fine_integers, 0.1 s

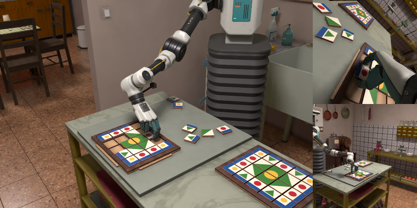R 578 -362 44, 0 0 -100, 67 74 0, 61, tips 15 9 124, 24 84 125, 6 85 126, -10 41 61, -22 40 55. Base. Camera 1690 -73 751, -87 -20 -45, -21 98 -3
57828,-36228,4396,-11246,-29309,-62,6051,1533,881,12433,2362,8394,12526,604,8470,12555,-991,4064,6107,-2207,3980,5499,0,0,0

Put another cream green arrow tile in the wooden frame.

57774,-36172,5921,-11191,-29353,-15,6099,1474,887,12434,2358,8453,12524,599,8521,12558,-992,4135,6400,-2081,3884,5849,1,-7,-1
